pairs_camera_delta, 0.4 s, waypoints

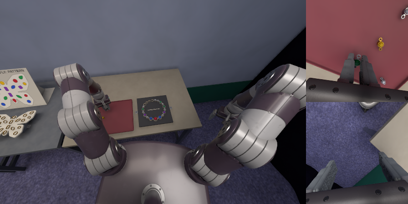R 417 123 701, 0 55 83, -87 -41 27, 94. L -351 48 844, -1 56 83, -89 37 -25, 17. Base. Camera 790, 0 -55 -83

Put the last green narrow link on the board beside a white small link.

R: position x=+0 y=+0 z=+0 rotation rx=+0.0 ry=-0.1 rz=+0.0 | L: position x=+143 y=-25 z=+16 rotation rx=-0.2 ry=+14.8 rz=+21.9 grip=-5
